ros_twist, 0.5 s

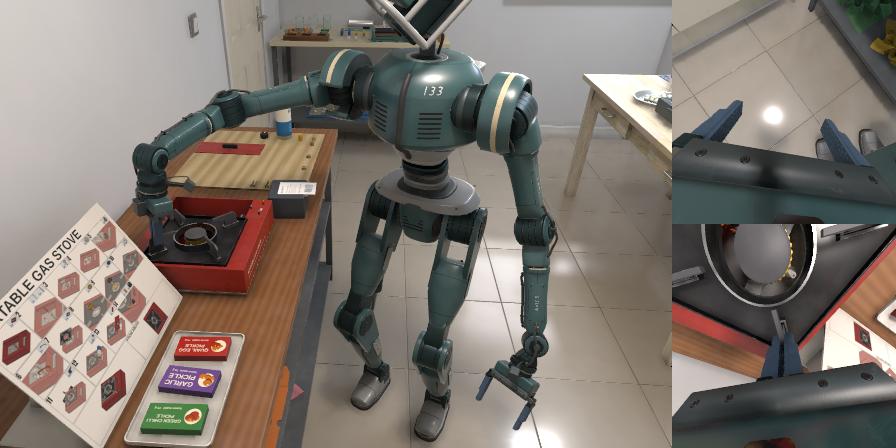R 565 -440 928, 12 -4 -99, 31 95 -1, 4. L 224 370 468, 51 -17 -84, -35 -94 -2, 110. Base. Camera 1203 490 1618, -71 -46 -53, -54 84 -1

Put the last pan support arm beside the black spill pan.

right_twist: {linear: {x: 0.005, y: -0.001, z: -0.011}, angular: {x: 0.07, y: 0.20, z: 0.00}}
right_gripper: {position: 0.000}
left_twist: {linear: {x: 0.000, y: 0.000, z: 0.000}, angular: {x: 0.00, y: 0.00, z: 0.00}}
left_gripper: {position: 0.110}
cmd_vel: {linear: {x: 0.000, y: 0.000}, angular: {z: 0.000}}
